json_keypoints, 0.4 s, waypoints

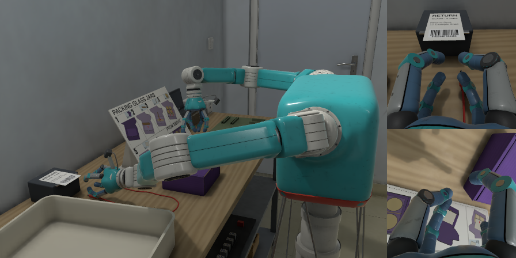R 493 -123 139, -14 20 -97, 33 93 15, 73, tips 0 -7 123, 39 0 123, 0 79 119, -9 0 124. L 687 295 75, 96 -3 -27, 17 -71 68, 30, tips 0 22 123, 21 0 123, 0 -22 123, -21 0 123. Base. Camera -22 1080 584, 38 -87 -32, -92 -39 -3
{"right": {"points": [510.5, -147.2, 255.7, 478.0, -166.0, 132.6, 508.9, -79.3, 146.4], "thumb": [0.0, -7.2, 123.2], "index": [39.3, 0.0, 123.0], "middle": [0.0, 79.3, 118.9], "ring": [-8.5, 0.0, 123.5]}, "left": {"points": [571.2, 298.4, 107.8, 691.0, 277.2, 92.3, 682.4, 312.7, 58.1], "thumb": [0.0, 21.5, 123.1], "index": [21.1, 0.0, 123.0], "middle": [0.0, -21.9, 123.2], "ring": [-21.4, 0.0, 122.9]}, "base": [0.0, 0.0, 0.000]}

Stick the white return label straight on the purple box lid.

{"right": {"points": [510.4, -147.3, 255.7, 478.1, -165.6, 132.7, 508.6, -79.9, 146.3], "thumb": [0.0, -7.1, 122.7], "index": [39.4, 0.0, 123.1], "middle": [0.0, 79.0, 119.0], "ring": [-6.0, 0.0, 122.7]}, "left": {"points": [582.7, 300.9, 107.9, 702.0, 283.9, 90.3, 694.9, 312.6, 62.1], "thumb": [0.0, 16.5, 123.1], "index": [17.0, 0.0, 123.0], "middle": [0.0, -16.9, 123.2], "ring": [-17.4, 0.0, 122.9]}, "base": [0.2, 0.0, 0.000]}
